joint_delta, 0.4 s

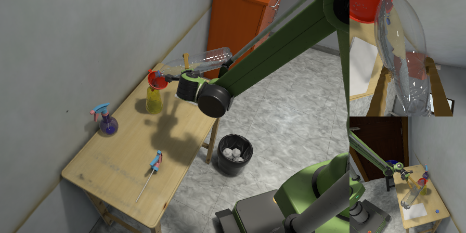R joints -45 31 150 -64 66 -24, 682 343 240, 86 -29 -42, 46 9 89, 76. Torso joints 233. Camera -119 642 967, 60 -18 -78, -28 -96 0

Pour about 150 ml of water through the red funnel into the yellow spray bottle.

R500499500500500500492
